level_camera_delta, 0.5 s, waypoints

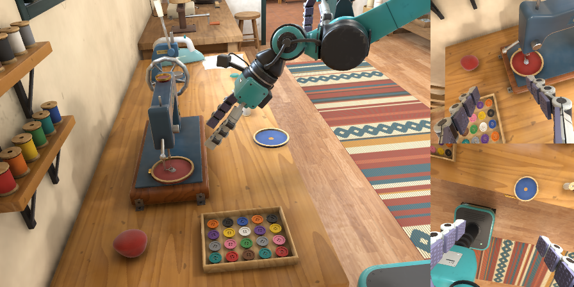R 240 264 896, 0 100 0, -6 0 100, 116. L -33 391 679, -65 76 2, 2 0 100, 83. Camera 611, -4 53 85, 100 7 0

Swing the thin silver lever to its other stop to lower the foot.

R500500500500500500500 L515494498500500500533
